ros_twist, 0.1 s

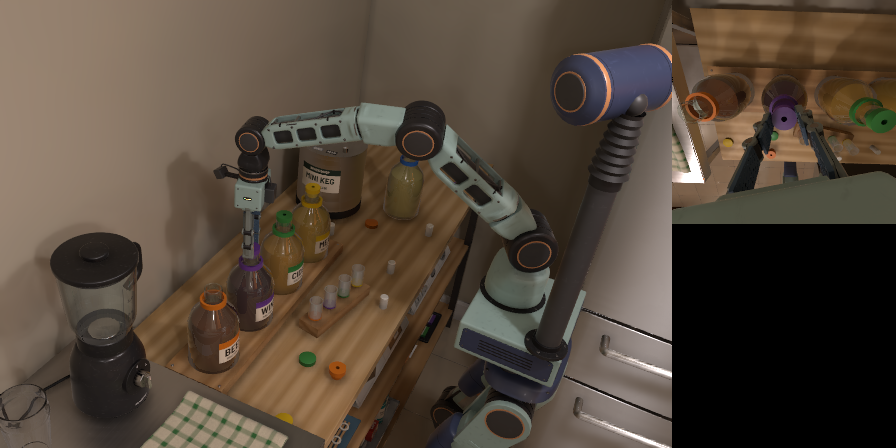R 604 209 251, 0 1 -100, 34 -94 -1, 39. Base. Camera -106 1317 1219, 34 -75 -56, -88 -47 9

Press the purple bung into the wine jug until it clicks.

twist: {linear: {x: 0.000, y: 0.000, z: 0.005}, angular: {x: 0.00, y: 0.02, z: -0.01}}
gripper: {position: 0.060}
cmd_vel: {linear: {x: 0.000, y: 0.000}, angular: {z: 0.00}}
